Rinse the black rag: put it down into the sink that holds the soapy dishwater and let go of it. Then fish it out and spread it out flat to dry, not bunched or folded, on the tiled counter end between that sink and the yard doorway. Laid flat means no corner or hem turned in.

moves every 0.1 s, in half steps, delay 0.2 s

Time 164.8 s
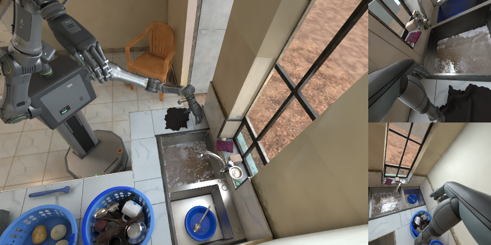C554 R433611383500600500584500446114t518487647i525624648m505625649r485625645l467623622e357622399 L540799477489598515428482566110t518508648i525380649m505380649r485379645l467382625e459767526

L480506512502524502500
L474510518502532502500
L468512520502538502500
L466514520502540502500
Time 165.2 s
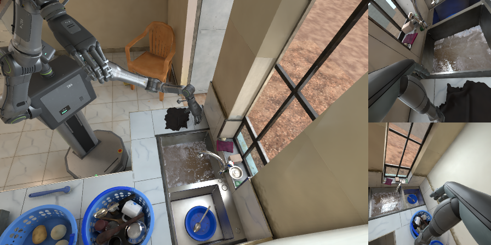C554 R433611383500600500584500446114t518487647i525624648m505625649r485625645l467623622e357622399 L538800478490598517434481573110t518508648i525380649m505380649r485379645l467382625e458768527

L464514520500542504500
L464514522500542504500
L466514522502542504500
L466514522502540504500
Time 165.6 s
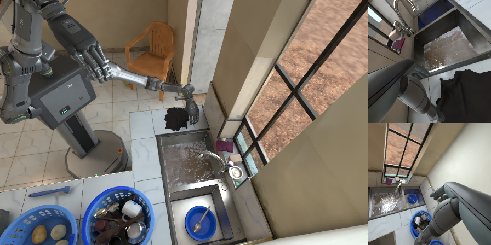C554 R433611383500600500584500446114t518487647i525624648m505625649r485625645l467623622e357622399 L533803481493598520453479586110t518508648i525380649m505380649r485379645l467382625e457769532

L468516520502536504500
L474518516500532502500
L478524512500526502500
L482528510500520502500
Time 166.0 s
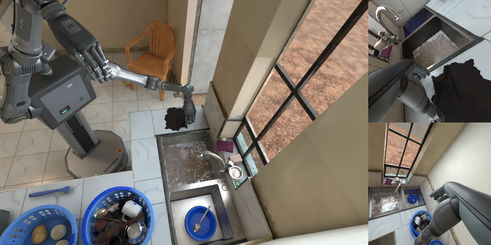C554 R433611383500600500584500446114t518487647i525624648m505625649r485625645l467623622e357622399 L528806485496598522474478594110t518508648i525380649m505380649r485379645l467382625e455770535

L488536506502512502500
L492538504
L494538500
L496534500500502500500
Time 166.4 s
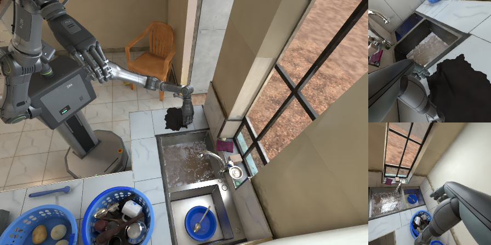C554 R433611383500600500584500446114t518487647i525624648m505625649r485625645l467623622e357622399 L526811487498597522485477596110t518508648i525380649m505380649r485379645l467382625e454771536

L496522500
hold
hold
L498498500
